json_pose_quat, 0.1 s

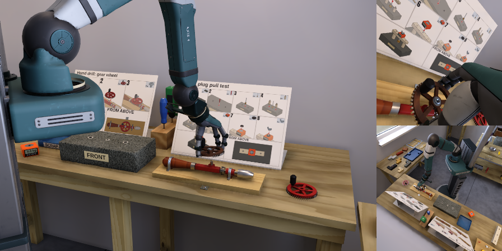R 520 137 105, 0 0 -100, 97 25 0, 81, tips 15 1 125, 21 98 127, 3 96 125. Base. Camera -22 -838 557, 41 86 -32, 90 -43 0
{"arm": {"position": [0.520, 0.137, 0.105], "rotation": [0.001, -0.610, -0.792, 0.001], "gripper": 0.081, "thumb": [0.015, 0.001, 0.125], "index": [0.021, 0.098, 0.127], "middle": [0.003, 0.096, 0.125]}, "base": [0.000, 0.000, 0.000]}

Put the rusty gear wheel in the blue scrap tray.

{"arm": {"position": [0.494, 0.171, 0.117], "rotation": [0.001, -0.577, -0.817, -0.001], "gripper": 0.066, "thumb": [0.016, 0.017, 0.125], "index": [0.021, 0.092, 0.128], "middle": [0.004, 0.087, 0.125]}}
